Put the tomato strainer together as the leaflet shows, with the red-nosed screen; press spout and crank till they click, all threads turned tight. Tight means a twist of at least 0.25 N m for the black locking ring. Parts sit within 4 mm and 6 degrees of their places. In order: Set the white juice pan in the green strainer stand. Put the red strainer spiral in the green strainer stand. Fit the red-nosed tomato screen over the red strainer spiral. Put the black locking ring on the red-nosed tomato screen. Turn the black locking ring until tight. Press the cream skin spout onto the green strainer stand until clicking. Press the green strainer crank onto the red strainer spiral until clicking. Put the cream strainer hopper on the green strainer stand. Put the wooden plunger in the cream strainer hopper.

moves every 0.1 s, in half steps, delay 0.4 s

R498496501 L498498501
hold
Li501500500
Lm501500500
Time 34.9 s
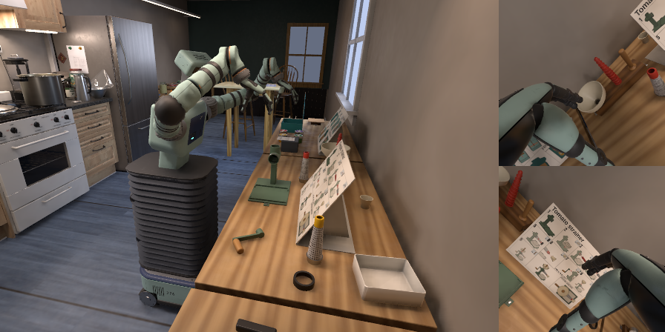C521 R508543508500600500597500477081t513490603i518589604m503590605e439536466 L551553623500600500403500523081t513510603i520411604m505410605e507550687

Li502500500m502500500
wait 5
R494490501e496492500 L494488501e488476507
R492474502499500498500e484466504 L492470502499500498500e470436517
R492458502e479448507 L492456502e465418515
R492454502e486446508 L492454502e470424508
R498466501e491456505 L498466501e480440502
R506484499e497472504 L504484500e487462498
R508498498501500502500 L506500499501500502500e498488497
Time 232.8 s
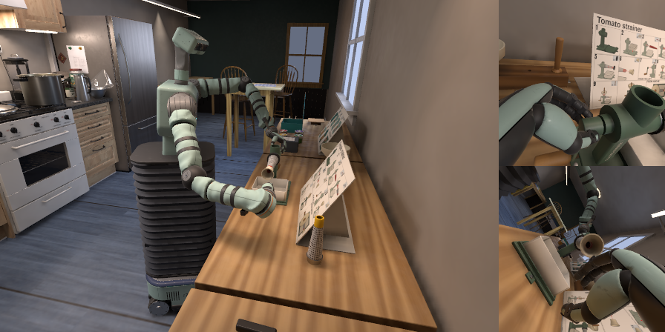C521 R523622486534576555502441580036t512515604i520563605m506564606e452600483 L538606581474557422404486522016t513476604i520448605m505447606e496536672

Ri498512500m498490500
Ri497510501m498485495
Ri498517499m499485494
Ri500516498m500486493
Ri502516497m500487492
Ri502516495m500488491
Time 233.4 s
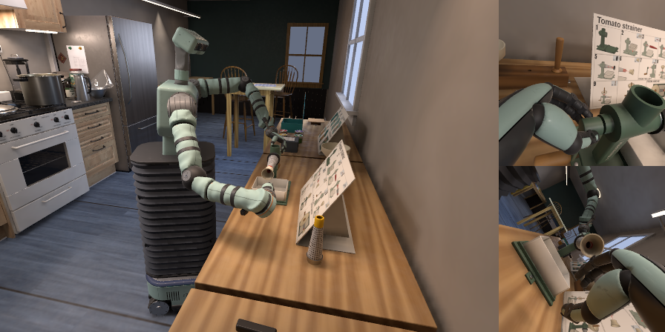C521 R524622486534576555502441580036t512515604i519569605m504559606e452600483 L538606581474557422404486522016t513476604i520448605m505447606e496536672

Ri502516494m501488490 Lt500478492m499514493
Ri502515492m501490489
Ri501514492m500491489
Ri501511492m500492488
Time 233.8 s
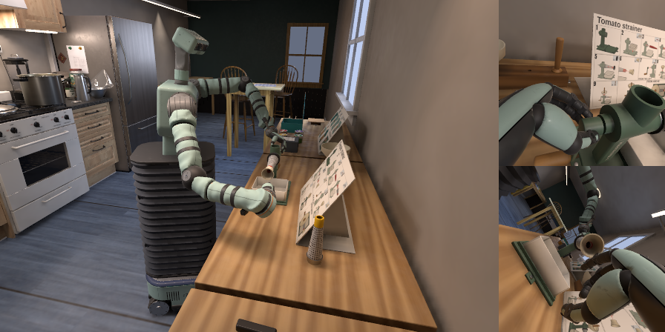C521 R524622486534576555502441580037t512515604i519588603m503540596e452600483 L538606581474557422404486522016t513476604i520448605m505447606e496536672

Ri501511491m500493488
Ri501509492m500496490
R497496504i501509491m500499493
R499496514i501506493m500501494
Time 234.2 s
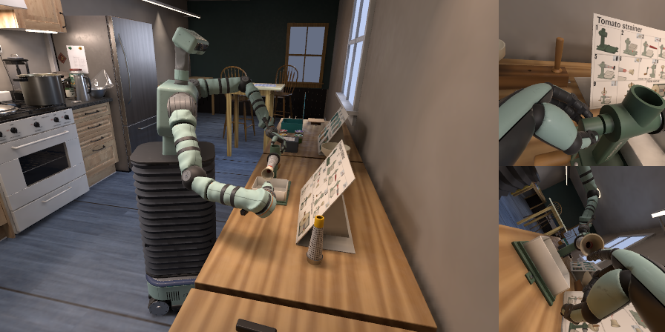C521 R524622486534576555502441580040t512515604i521607594m504528583e452600483 L538606581474557422404486522016t513476604i520448605m505447606e496536672

R501496527m500501495
R503496537m500501495
R504496544m500502495
R503496546m500502496
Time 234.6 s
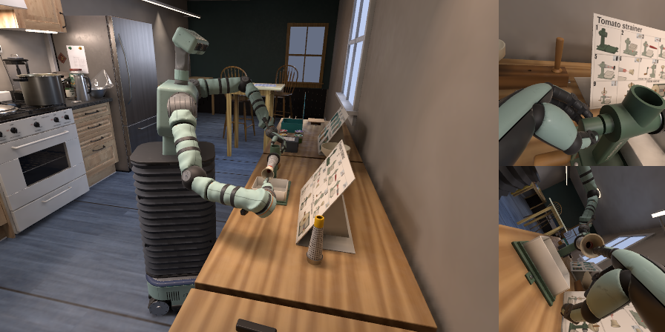C521 R524622487534576555502441580043t512515604i522618584m504523571e452600483 L538606581474557422404486522016t513476604i520448605m505447606e496536672

R504498544m500502496
R505498536m500503496
R503496530m500503496
R502496529m500503496e506514519
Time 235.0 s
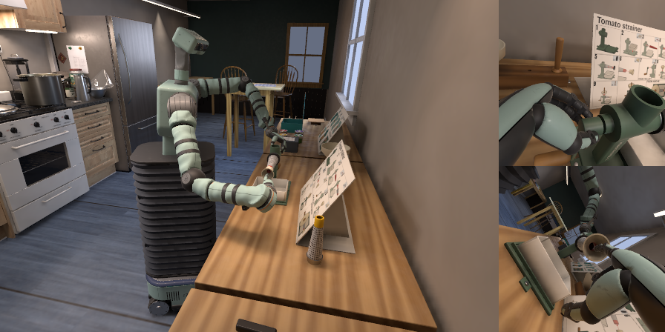C521 R525622495534576555502441581045t512515604i523620581m504525564e451604487 L538606581474557422404486522016t513476604i520448605m505447606e496536672

R503496526m500503496
R504496523m500503497
R502496520m500503497
R501496518m500503497
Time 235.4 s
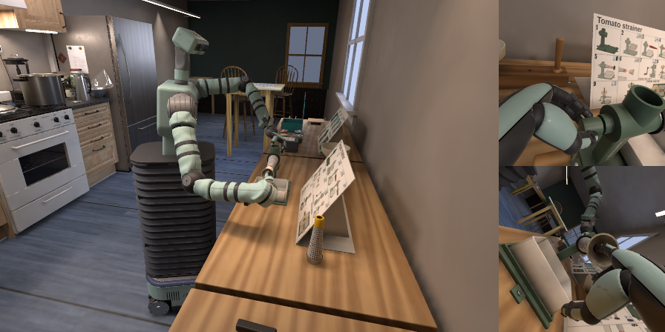C521 R526622502534576555502441581046t512515604i523620581m504528560e450607491 L538606581474557422404486522016t513476604i520448605m505447606e496536672

R501496518m500502498
R502496520i500500501 Lt501475490i498512496m500515493
R501496518i500499501 Lt502471487i498513495m500517491
R501496518i499500501m500501502 Lt504468485i498514494m500518490
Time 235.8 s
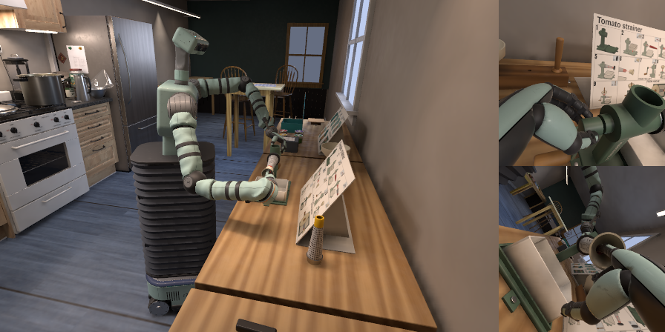C521 R527622507534576555502441580049t512515604i523620581m504532555e451610494 L538606581474557422404486522016t512476604i520448605m504447605e496536672

Rm500502504
R499496514494502501500i499500500m501503506 Li497512495
Ri499500499 Lt507469486m500519490
Ri500503495
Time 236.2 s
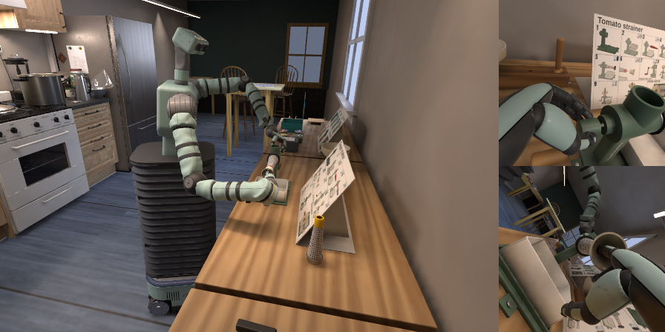C521 R528622508534575557501439579049t512515604i523620582m504533552e451610495 L538606582474557422403486522015t509476603i520450604m506447605e495536672

Rm500504505 L494500497
Ri501503495m499504505 L493500492
Ri502504495 L491500489
Rm499502502 L491498484
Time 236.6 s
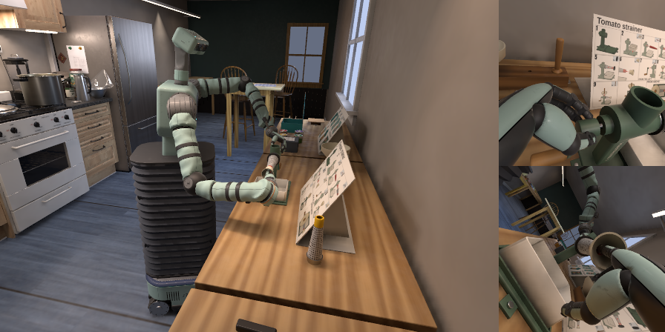C521 R527622508534574558502438578049t512515604i522620582m505533553e450611496 L538606581474557422404486522014t509475603i520450604m504447605e495536673

Ri500501499
Ri499500501m500501502 Lt507468485i498514495m500517492
Ri497498503 L491500492
Ri497497504
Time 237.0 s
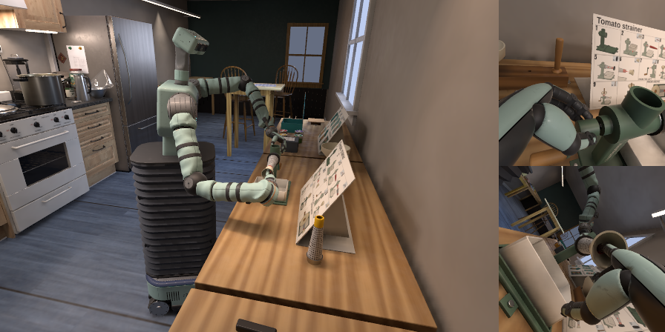C521 R528623508533574558502438578050t512515604i523621580m505535555e451610496 L538606581474557422403486522014t509476604i519450604m504448605e496535671

R500494516i496497504m500501502
Ri496496504 L493500495
R500494516i496498501 L494500501
Ri497503496 L495500507
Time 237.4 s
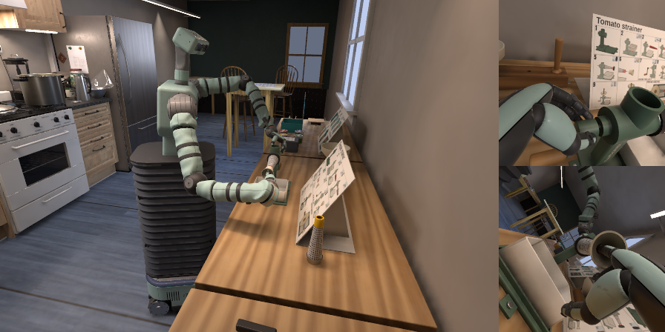C521 R528622508533573559501437578050t512515604i523621581m505534554e451610495 L538606580474557422403486522014t509476604i520451604m504448605e496534670

Ri498502496 L496500514
Ri499502497m500501502 L498500517
Ri500501498 L500500521
Ri501502497
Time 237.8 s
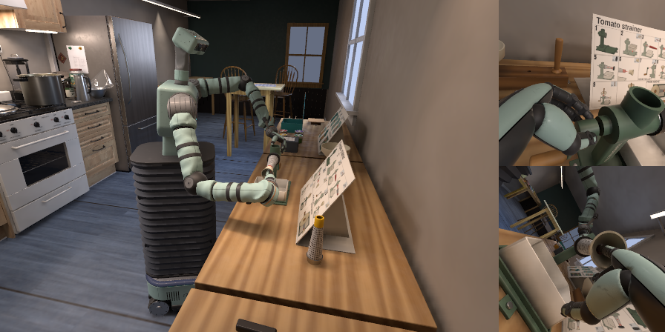C521 R528622508533573559501437578049t512515604i522620582m505534554e451610495 L538606581474557422403486522014t510475604i520450605m504448605e496535671

Ri501503497
Ri502502498 Lt503470486i497515493m500518490
Ri501500501m500501502
Lt502475490i497512495m501515492
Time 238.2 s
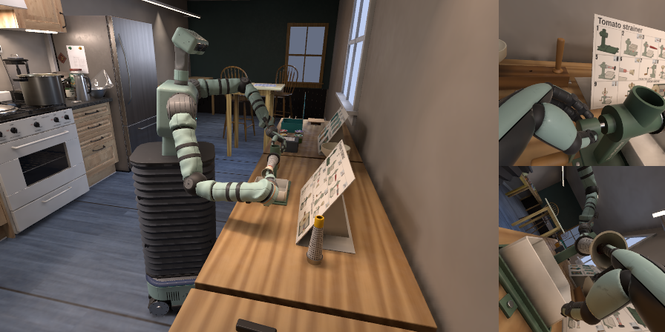C521 R528622508533574558502438579049t512515604i522620582m505534554e451611496 L538606582473557422404486523014t512475604i521450605m504447606e495538675

Lt500490497i498505498m503507497
L498498513t500501500i499499500m502499500
Ri499500500 Li500499500m501498500
Rm500501502 Lt499501500i500499500m501498500
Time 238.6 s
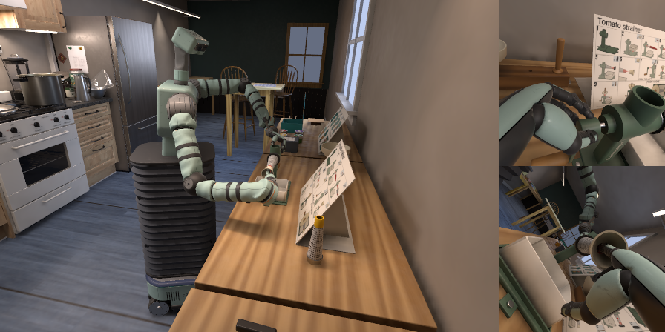C521 R528622508533575557502438579050t512515604i523621581m505533553e451611496 L538606582473557422404486523014t512475604i522450605m500448605e495539676

Lt499501500i500499500m501498500
Lt499504500i499495500m500495500
Lt500510500i499488500m501491500
Lt500509500i499489500m501492499
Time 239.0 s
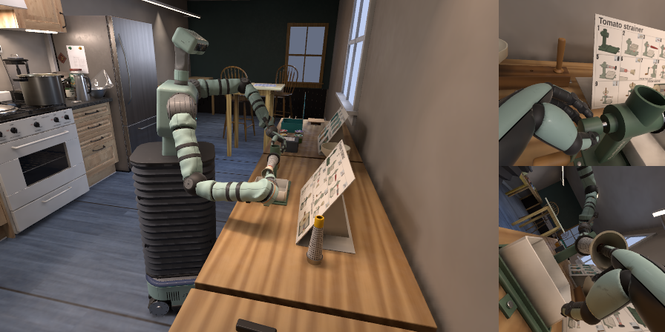C521 R528622509533575558502438579049t512515604i523620582m505533552e451611496 L538606583474557422404486523019t513477604i521447605m503445606e495539676

Rm500501502 Lt500505500i499494500
Lt500501500
Lt500499500m501500500
L498496505
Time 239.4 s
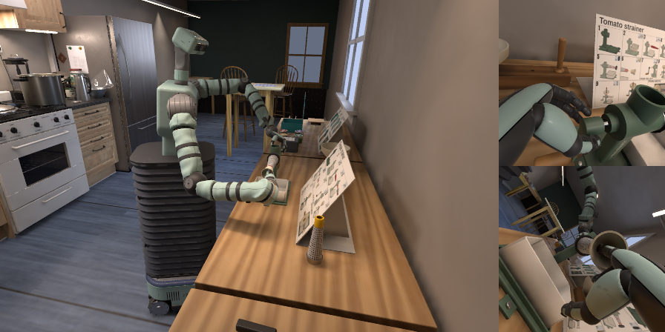C521 R528622509533575558502438579049t512515604i522620582m505533552e451611496 L538606583474557422404486522032t512483604i521439605m504439606e495539676

R497496504 L501490513
R494496494m500501502 L502482524
R491496480 L504476532
R489496467 L508472535
R487496457 L506472531
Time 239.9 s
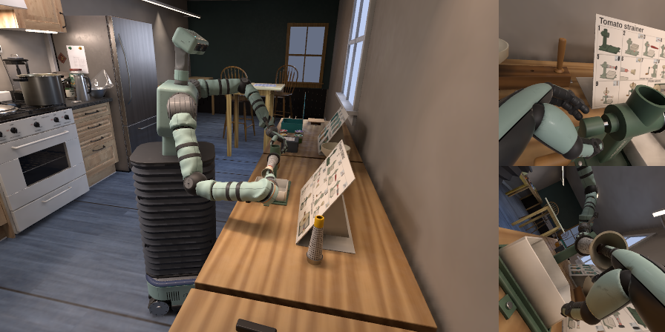C521 R528622509533575557502438579049t512515604i522620582m505533551e451611496 L539606583474557422404486523038t512486604i520436605m505436605e495539676

R488496450 L505478525
R487498445 L501486513
R485498442 L498494505
R485496449e508476477
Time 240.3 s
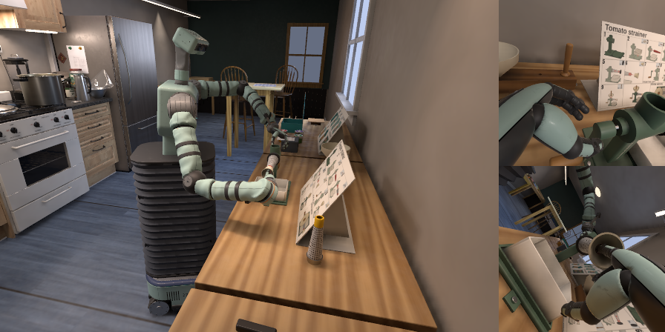C521 R527622506534576556502440580049t512515604i522620582m505533553e450609493 L540602589474557422404486522037t512486604i520436605m505436605e491544685

R487496461e510482485
R493496479
R496496493
hold
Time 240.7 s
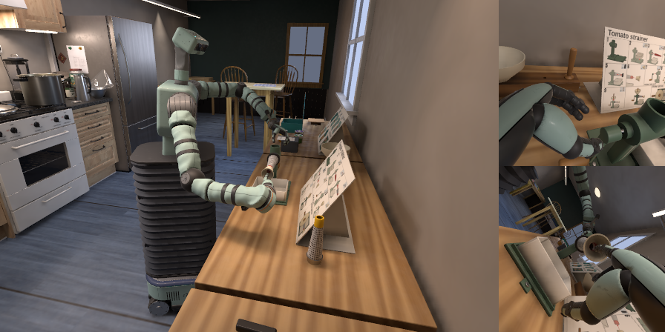C521 R524622494534576556502440580049t512515604i522620582m505533553e450603486 L542599593474557422404486522037t512486604i520436605m505436605e489546689

hold
R496480500497504502500i500489510m499498510 L500482512
R494460497491510505500i498453524m499512542 L502464524501502497500
R494440501482520508500i498451522m500529550 L510454550504506491500
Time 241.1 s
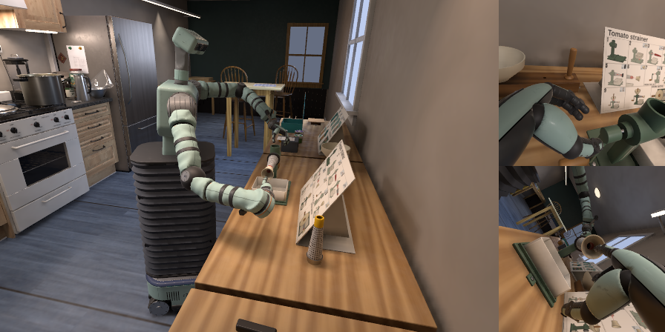C521 R522622486534576556502440580049t512515604i522620582m505533553e451601484 L542599593474557422404486523037t512486604i520436605m505436605e489547689

R497422511475528512500i499462511 L516452574509512483500
R503412526471532514500i499479502m501521513e476496490 L525472589513518474500
R507410542474530515500m501509503e490488487 L532496594519522469500
R507416561485520513500e502482483 L542514591524522466500
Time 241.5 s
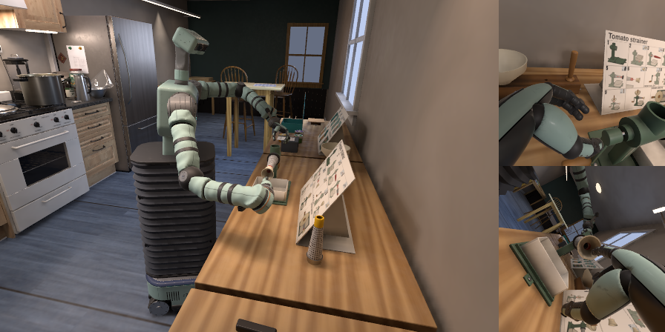C521 R522618485534579552506443582041t512515604i522607594m505531567e448600483 L542595596474557422404487523037t512486604i520436605m505436605e488546691

R501428575494510510500e510480485 L550522584528520464500
R495442585500504504500e512490493 L556524574531514462500
R490452593e516496500 L562520569534508458500
R486452593503498501500e522494499 L567514558534504458500
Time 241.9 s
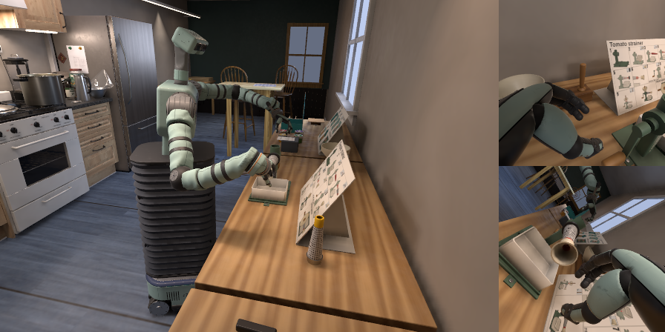C521 R523603488534590528528462588036t512515604i520567605m505560604e442599480 L547590612476568431405499532037t512486604i520436605m505436605e482552700

R485448584e528486496 L572506551531498457500
R490454560e527484494 L575502540529494454500
R494466538 L575500531526492456500
R496482518 L555508517518494467500
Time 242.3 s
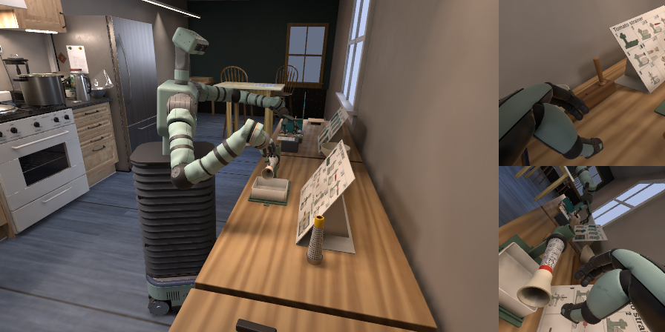C521 R523588508530593520538469587035t512515604i520564606m506563605e445596478 L562596633493588453414518548037t512486604i520436605m505436605e481557700

L533514506511496478500
L515508503
hold
hold
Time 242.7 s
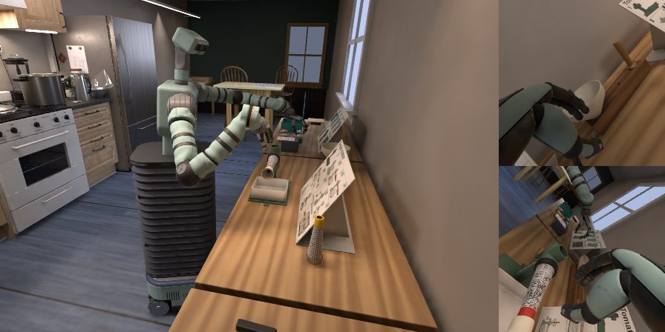C521 R521578522530593521538469587035t512515604i520564606m506563605e449592476 L580598643523594473421534551037t512486604i520436605m505436605e485559695

hold
hold
L497496499
R497496499
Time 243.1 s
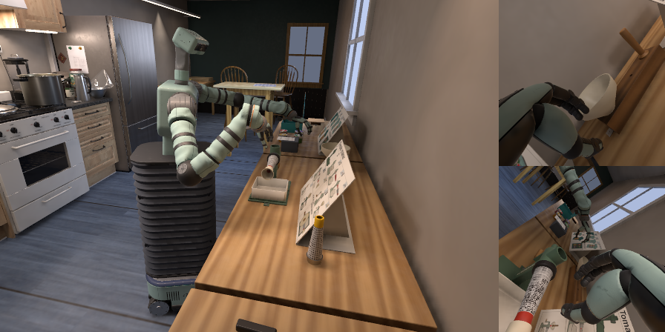C521 R521578522530593521537468587035t512515604i520564606m506563605e450592476 L585601644532592478424539552037t512486604i520436605m505436605e486561692

R497496499 L497496499
hold
hold
B501500500
B509499495
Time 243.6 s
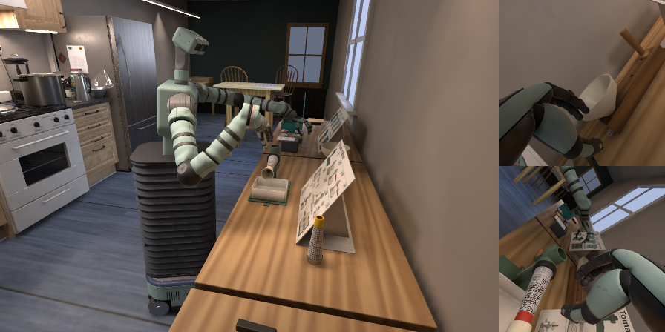C521 R521578522530593521537468587035t512515604i520564606m506563605e450592476 L585601644532592478424539552037t512486604i520436605m505436605e486561692

B523497486
B534496480
B538496478
B534496480
B523497487
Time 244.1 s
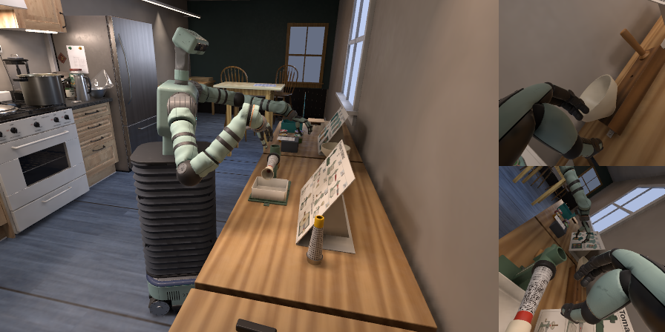C521 R521577522530593521538468587035t512515604i520564606m506563605e451592476 L586600643533592478424539552037t512486604i520436605m505436605e488561691

hold
hold
hold
hold
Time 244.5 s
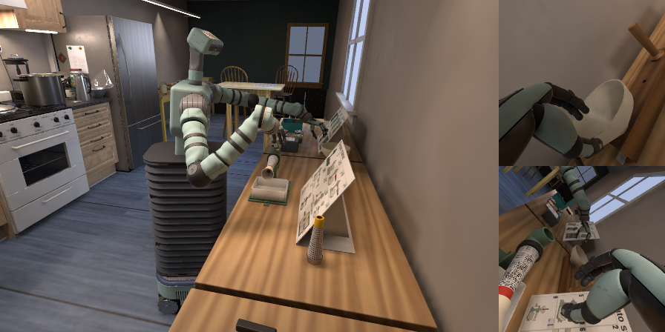C521 R535579515530593519543468584035t512515604i520564606m506563605e459592474 L607602632530592476427538557037t512486604i520436605m505436605e510561686

hold
hold
hold
hold
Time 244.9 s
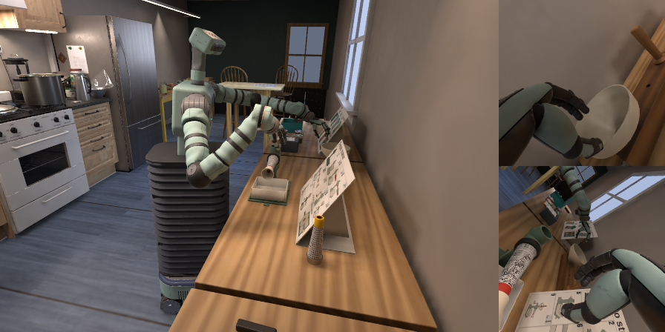C521 R532577514532593519544468584035t512515604i520564606m506563605e459592473 L606599630531592476428540557037t512486604i520436605m505436605e512561687

hold
hold
L498508501
L499520498
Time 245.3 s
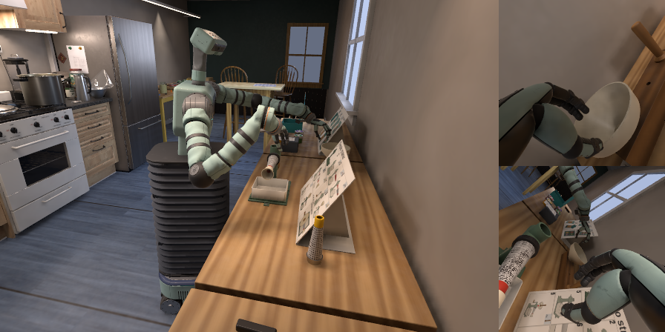C521 R535578514531593519544468584035t512515604i520564606m506563605e460592473 L608601630530592476428539557037t512486604i520436605m505436605e513561686

L499530498
L496536500
L494536501
L496530500
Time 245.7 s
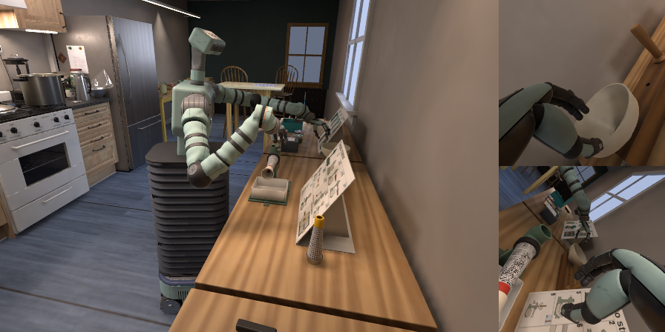C521 R534578514531593519544468584035t512515604i520564606m506563605e460592473 L607601630531592476428539557037t512486604i520436605m505436605e512562686

L498522501
L497514499
L497508502
hold
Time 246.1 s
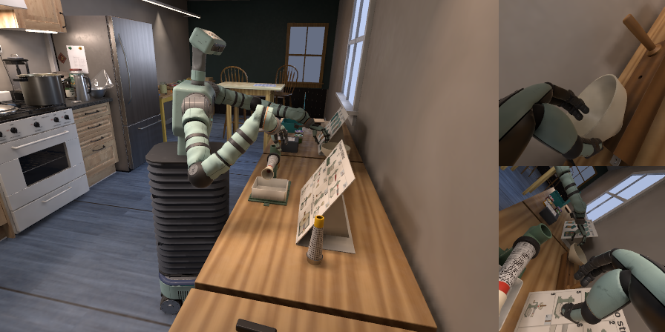C521 R534578514531593519544468584035t512515604i520564606m506563605e460592473 L607608630530592476428539557037t512486604i520436605m505436605e512567684

hold
hold
L498494501500502500500t500495500i500505500m500505500
hold
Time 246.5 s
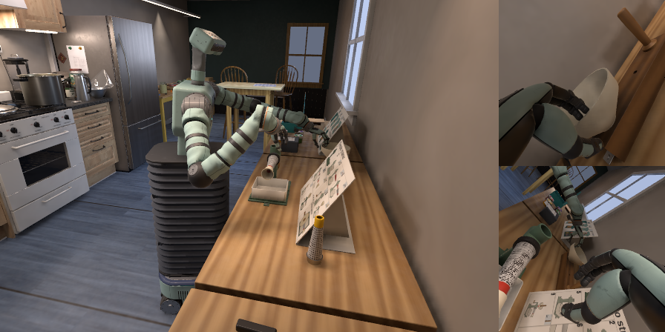C521 R534578514531593519544468584035t512515604i520564606m506563605e460592473 L607614630530592476428539557037t512486604i520436605m505436605e512570682

Li500505500m500505500
L496498500t500496500i500505500m500505500
Li500505500m500505500
Lt500497500i500505500m500505500
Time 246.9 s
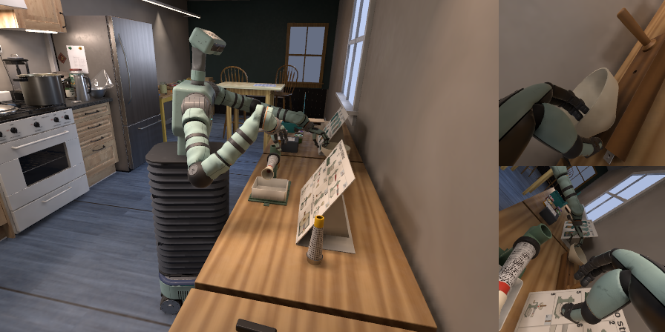C521 R534578514531593519544468584035t512515604i520564606m506563605e460592473 L607614630530592475428539558033t512484604i520438605m505438605e512570682

Lt500497500i500505500m500505500
Lt500496500i500505500m500505500
Lt500496500i500505500m500505500
Lt500496500i500505500m500505500
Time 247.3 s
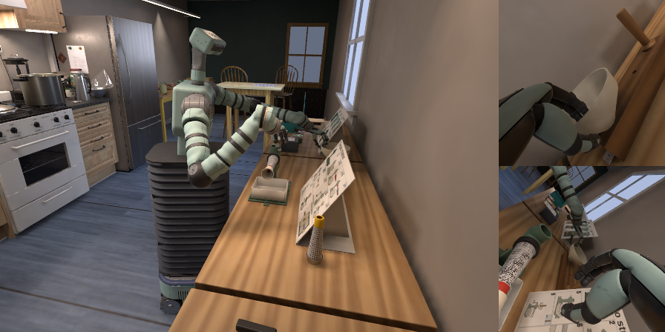C521 R534578514531593519544468584035t512515604i520564606m506563605e460592473 L607614630530592475428539558023t513479604i520444605m505444605e512570682

Lt500496500i500506500m500505500
Lt500496500i500506500m500506500
Lt500496500i500506499m500506499
Lt500496500
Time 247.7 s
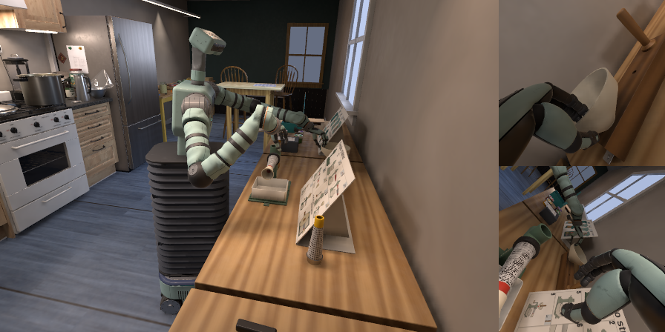C521 R534578514531593519544468584035t512515604i520564606m506563605e460592473 L607614630530592475428539558014t513476604i520449606m505450605e512570682

Lt500496500
Lt500494498i499503499m499503498
Lt503478490i497511495m499511494
Lt505465479i495518490m498517488
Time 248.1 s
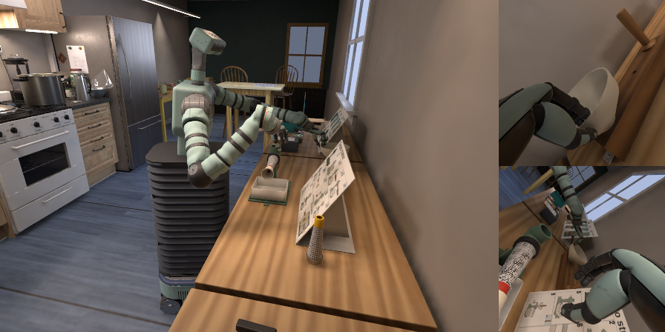C521 R534578514531593519544468584035t512515604i520564606m506563605e460592473 L607614630530592475428539558002t513471604i520456605m506456605e512570682

L497492502t506463475i494520488m499520486
L497486502
L497478502t506465476i494521488
L497468502t506465477
L497460502
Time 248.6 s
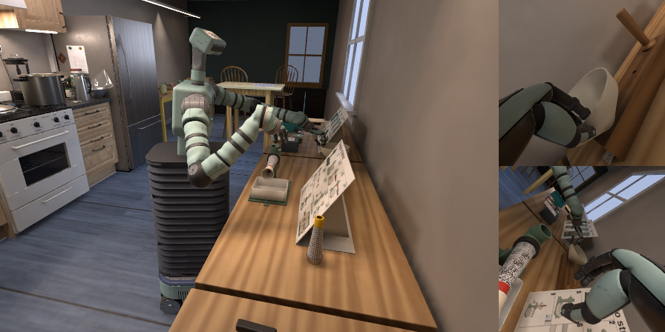C521 R534578514531593519544468584035t512515604i520564606m506563605e460592473 L607614630530592475428539558000t513468604i520458605m502458605e512570682

L497452502
L497454502
L497460499
L497472502
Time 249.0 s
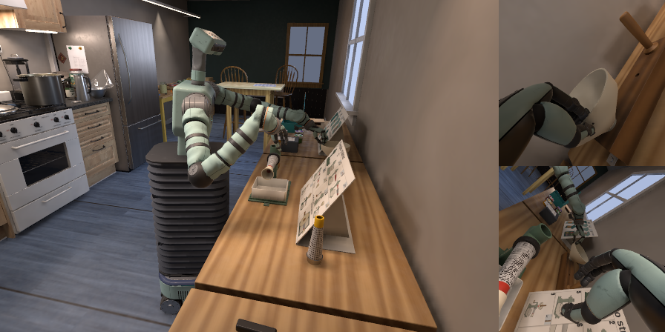C521 R534578514531593519544468584035t512515604i520564606m506563605e460592473 L608611629530592475428539558000t513466603i520457605m505458605e512568683

L497486502
hold
hold
L491478496502508499500e503488501
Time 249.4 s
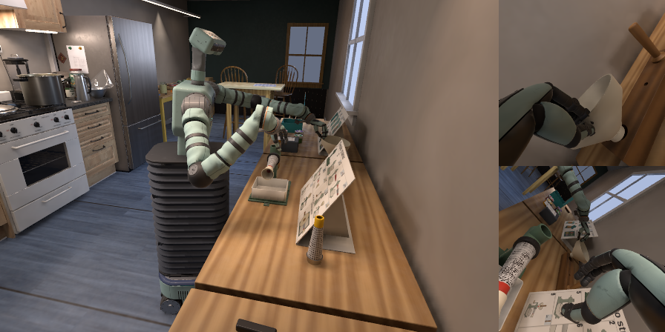C521 R534578514531593519544468584035t512515604i520564606m506563605e460592473 L608601630530592476428539558000t513466603i520457605m505457605e512562685

L479460491503516501500
L456446479503526505500
L432436465502538508500
L417440455502546508500
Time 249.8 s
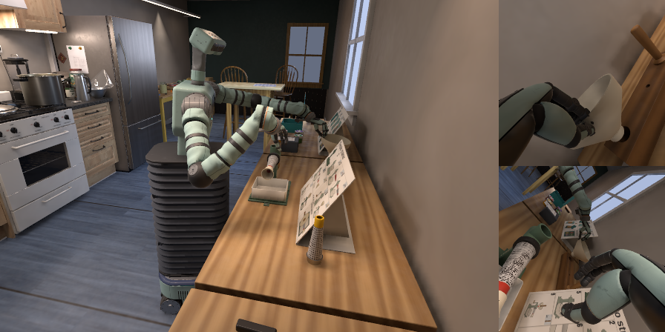C521 R534578514531593519544468584035t512515604i520564606m506563605e460592473 L608600630530592475428539558000t513466603i520457605m505457605e512562685

L410448450502546508500
L409454448499546507500
L406458447497544504500e499490503
L405460446495542503500e499492503
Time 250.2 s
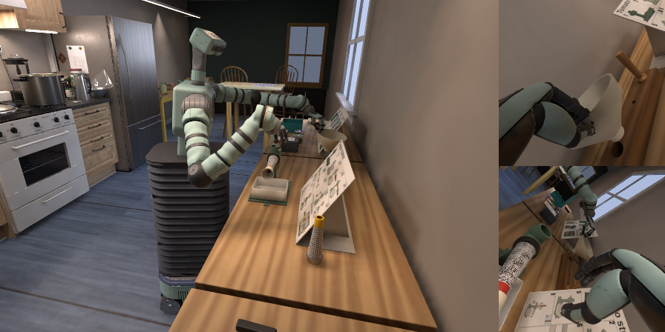C521 R534578514531593519544468584035t512515604i520564606m506563605e460592473 L599589625522594473440535572000t513466603i520457605m505458605e512557689

L405462446492542502500t505466478e501502497
L405464446488540500500e501510497
L407464445485538497500
L406468443482536496500
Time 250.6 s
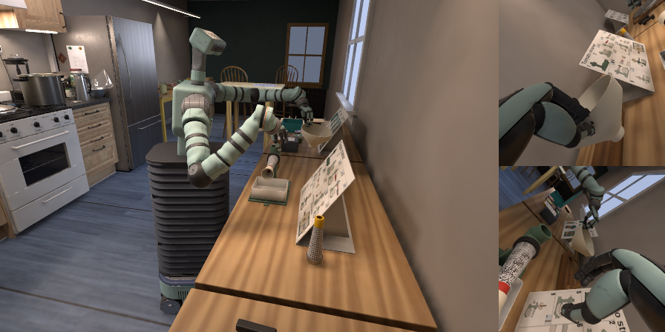C521 R534578514531593519544468584035t512515604i520564606m506563605e460592473 L578580613509595469467532589000t513466603i520457605m505457605e511554691

L408466442482532496500
L410468438482528496500
L417474439484524500500
L445492455489514501500
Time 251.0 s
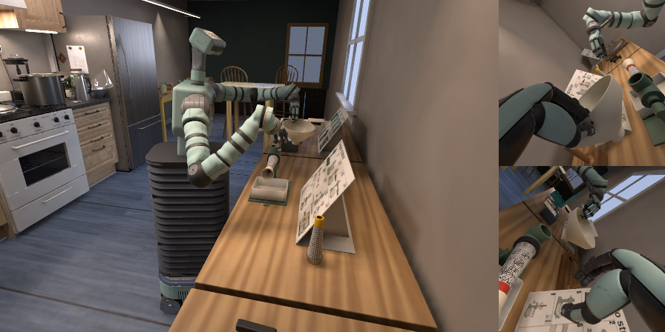C521 R534578514531593519544468584035t512515604i520564606m506563605e460592473 L558572600499592461494539592000t513466603i520457605m505457605e511554691

L474510474
L490510490
hold
hold
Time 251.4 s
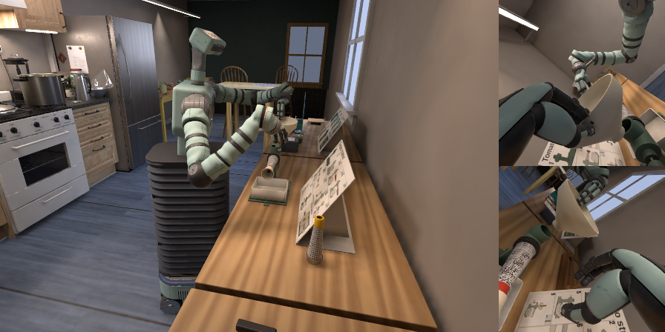C521 R534578514531593519544468584035t512515604i520564606m506563605e460592473 L540566588494587452513549586000t513466603i520458605m505457605e512559687

Li494522487m497521485
hold
hold
hold
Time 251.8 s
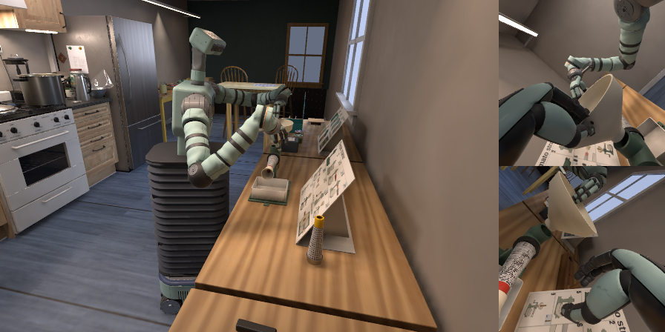C521 R534578514531593519544468584035t512515604i520564606m506563605e460592473 L535568582491586449516551584000t513466603i520458605m505457605e513561686

L497498504
hold
hold
hold
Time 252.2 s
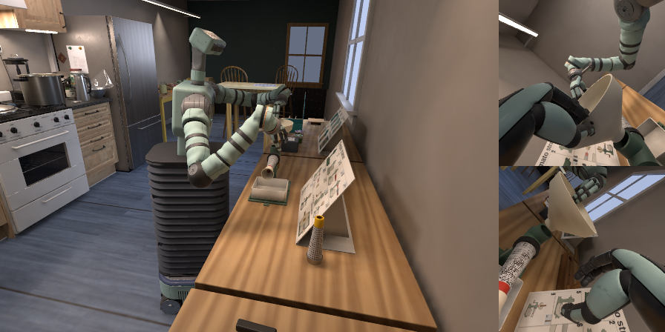C521 R534578514531593519544468584035t512515604i520564606m506563605e460592473 L535568582491586449516551584000t513466603i519458605m506458605e513561686

L500500500
L502504499498500501500
L502504499
L503504501497500499500
L501500502497500499500
Le500496500
